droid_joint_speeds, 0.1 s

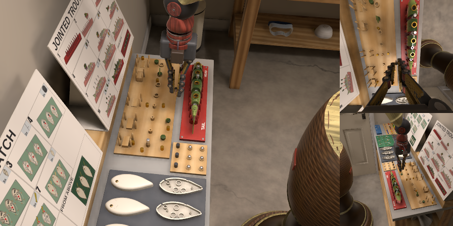R joints 9 19 33 94 1 34 -111, 570 -78 122, 1 1 -100, -98 -19 -1, 8. Torso joints 331. Base. Camera 397 633 852, 17 -63 -76, -96 -28 2

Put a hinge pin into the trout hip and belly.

[0.30, -0.20, 0.08, 0.24, 0.00, -0.11, -0.30, 1.00, 0.000, 0.000, 0.000, 0.00]
